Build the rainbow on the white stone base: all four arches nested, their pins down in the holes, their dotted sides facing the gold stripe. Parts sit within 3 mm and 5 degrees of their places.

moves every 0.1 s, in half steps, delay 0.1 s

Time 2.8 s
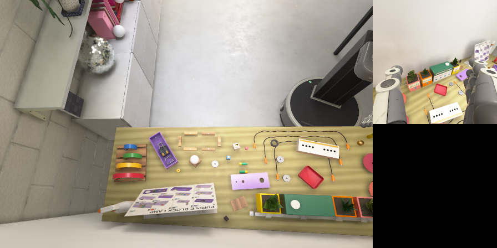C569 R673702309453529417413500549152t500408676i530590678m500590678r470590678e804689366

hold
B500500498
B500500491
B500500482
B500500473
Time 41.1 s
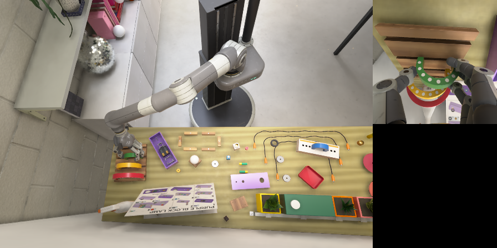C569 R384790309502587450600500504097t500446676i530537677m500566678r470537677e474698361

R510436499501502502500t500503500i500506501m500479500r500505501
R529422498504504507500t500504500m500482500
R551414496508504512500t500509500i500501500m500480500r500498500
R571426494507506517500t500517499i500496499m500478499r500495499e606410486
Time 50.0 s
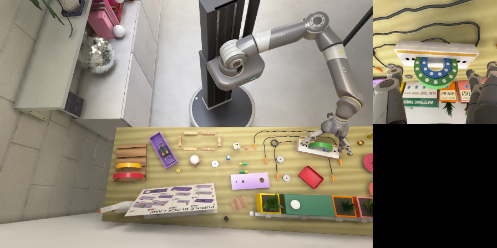C569 R651787318488586451597501477152t500409676i530623659m500590678r470621659e628705444

R499476502t500509504i500498502m500485505r500497503
R488452503503498495500t500504502i500499500m500493503r500500501
R470428503505498490500t500509503i500495504m500485504r500494505
R438424493507496481500t500514504i500493506m500478504r500492506
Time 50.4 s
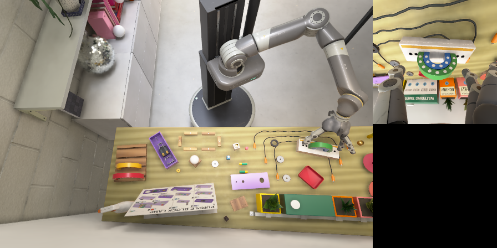C569 R649780319490587451597498478144t500413679i530623659m500580682r470622659e627701444

R408438483507492475500t500515504i500493506m500477504
R388458474505490476500t500492496i500510491m500516495r500506495
R381472470503492480500i500510492m500525493
R381480470500494485500i500507494
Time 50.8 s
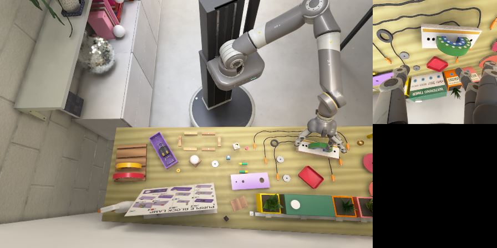C569 R629767315509589455597482483128t500420680i530618662m500571684r470619661e616677441

R381482470497494490500i500503497
R381486470494494493500i500501499
R383488469493496498500i500504496
R382488467492498502500
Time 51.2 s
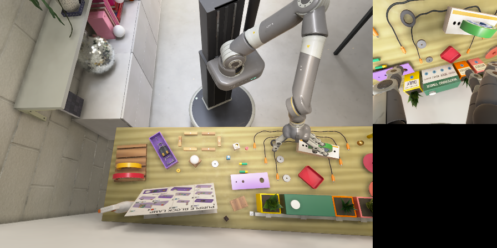C569 R602764308518587453596474489152t500410676i530621660m500588678r470625657e603660429

R383490469492498507500
R383490469492500509500i500504496
R383490469493502510500e485494456
R383490469493502512500e489500453
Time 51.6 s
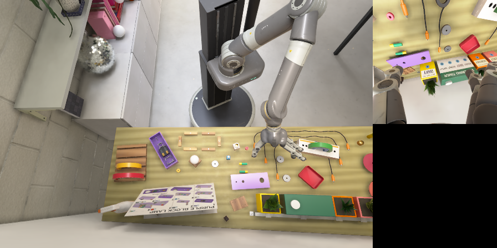C569 R576761301515584448597477491152t500409676i530622660m500588678r470625657e595654419

R383490469494500514500e488502451
R383490471496502514500
R384492473496502516500
R385492475497502518500
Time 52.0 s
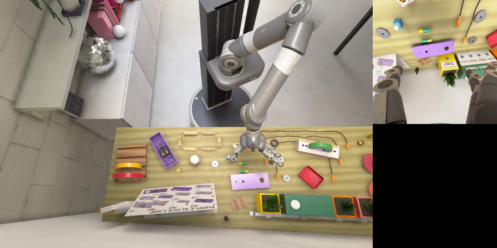C569 R549759294506583445599487491152t500409676i530622659m500588678r470625657e591654407

R383494478497502518500
R380496482499502517500e483512440
R380496487501502516500e480516439
R381498491501502516500e475516441
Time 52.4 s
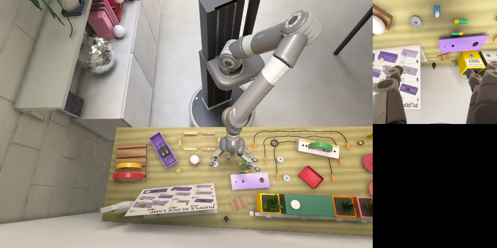C569 R522758290495583444600500491152t500409676i530622659m500588678r470625657e587655394

R380500497500504515500e471516442
R380500501502504514500
R381502505504502515500
R379504508504502515500
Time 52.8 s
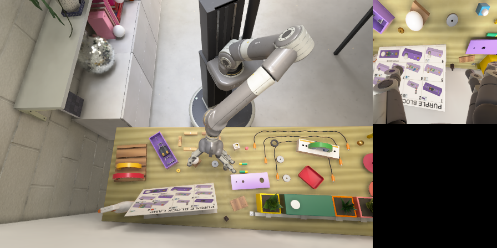C569 R495758289485582445599511490152t500409676i530622659m500588678r470625657e579658381

R381506512504502513500
R381506514506500513500e448522442
R379504514507500510500e442526442
R381506514507500508500e433526447
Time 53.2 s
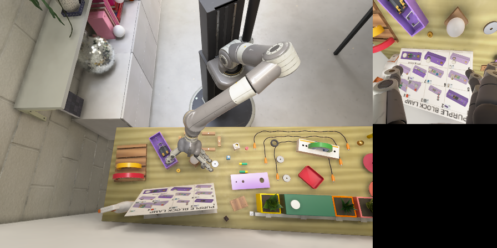C569 R468759292477583449597521490152t500409676i530622659m500588678r470625657e568662368

R380506516506500507500
R380506516506500505500
R380506516507500502500
R380508516506498500500
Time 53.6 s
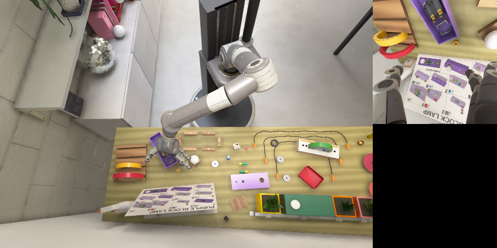C569 R440761295474585454596525492152t500409676i530622659m500588678r470625657e550668357

R380506516505496496500
R380506516502496493500e385540477
R384508515502496491500e381546484
R389510513499494488500e374550497
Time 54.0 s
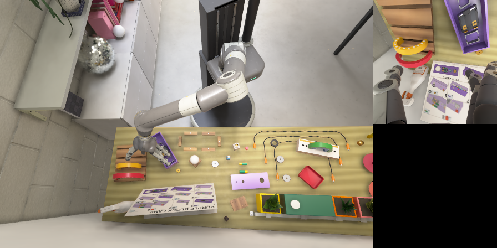C569 R413763299479588457598522496152t500409676i530622659m500588678r470625657e525675350

R391510513496492485500e368564505
R395514512493492483500e367578514
R410522507493492481500e373576528
R426526503491494482500
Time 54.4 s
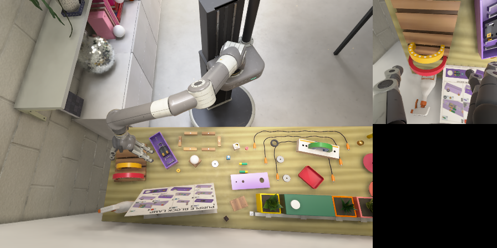C569 R390766302493589454600509502152t500409676i530622659m500588678r470625657e495689351

R442526500492496486500
R468526497494498493500
R491522492496498499500
R500510492
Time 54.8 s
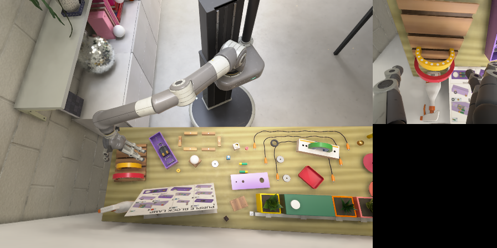C569 R380772301502587451600500505152t500409676i530622659m500588678r470625657e474701361

hold
hold
R502500499
hold
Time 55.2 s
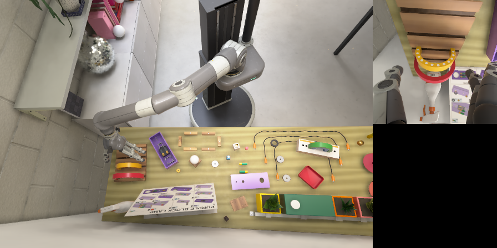C569 R380773301502587450600500505152t500409676i530622659m500588678r470625657e473702361

hold
R501508498
R502520493
R502542485
R500560479
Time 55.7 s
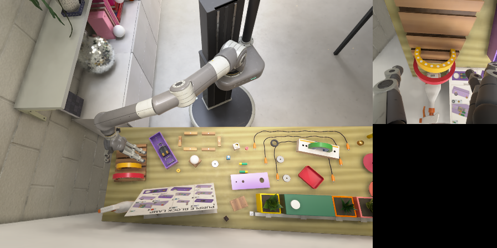C569 R380775300502587450600500505152t500409676i530622659m500588678r470625657e473703360

R500564479
R501558483
R501540487
R500524492
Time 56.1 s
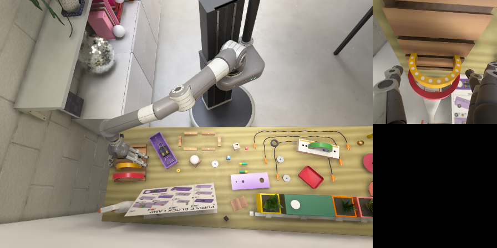C569 R380788296502587450600500505152t500409676i530622659m500588678r470625657e472712359

R501512498
hold
hold
hold
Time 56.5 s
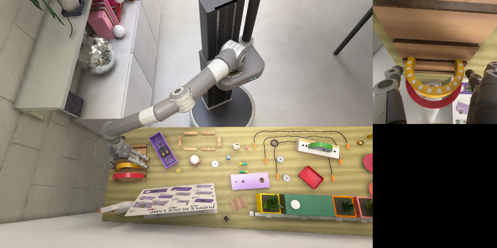C569 R380792295502587450600500505152t500409676i530622659m500588678r470625657e471714359

Rt500504500i500503497m500497500
Rt500512500m500489500
Rt500512500m500488500
Rt500510500m500489500
Rt500507500m500490500
Rt500506503i500502498m500483503r500497502
